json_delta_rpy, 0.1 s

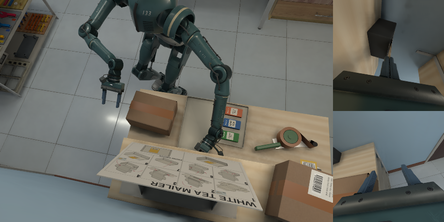R 557 157 170, 74 35 -57, 42 -91 0, 70. L 514 685 84, 99 7 -13, 12 3 99, 0. Base. Camera 657 741 1228, -23 -29 -93, -66 75 -7

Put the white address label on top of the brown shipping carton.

{"left": {"position": {"x": -6.8, "y": -0.4, "z": 8.3}, "grip": 0.03}}
